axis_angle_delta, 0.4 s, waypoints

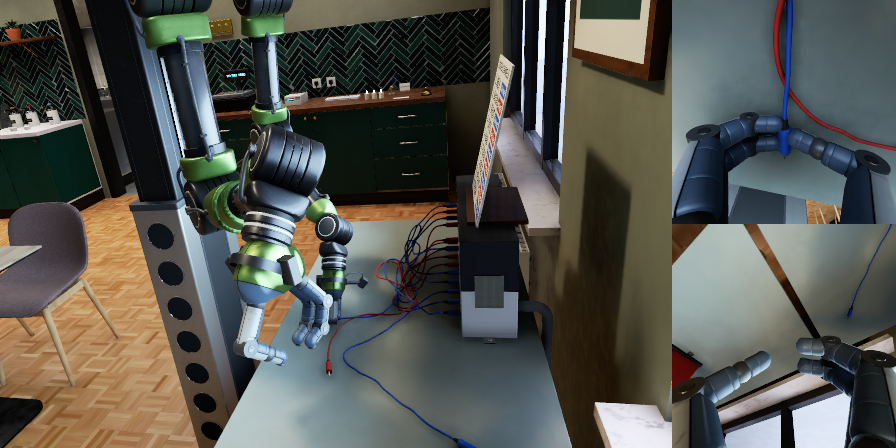R 316 -539 319, 14 -6 -99, 47 88 2, 25, tips 0 -22 129, 12 20 131, -12 20 130. L 205 17 -1, -13 2 -99, 19 -98 -4, 5, tips 0 12 125, 12 -10 129, -12 -10 130. Base. Camera 511 -1012 679, -23 90 -36, 97 21 -11

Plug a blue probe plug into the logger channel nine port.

right position: 0.0 0.0 0.0; gripper: 2.5; thumb: 0.0 0.0 0.0; index: 0.0 0.0 0.0; middle: 0.0 -0.1 0.0
left position: 0.1 0.0 0.9; rotation: -0.66 0.65 0.38 0.1; gripper: 0.0; thumb: 0.0 -0.5 -0.2; index: 0.0 0.6 -0.2; middle: 0.0 0.8 -0.4
base: 0.0 0.0 0.0
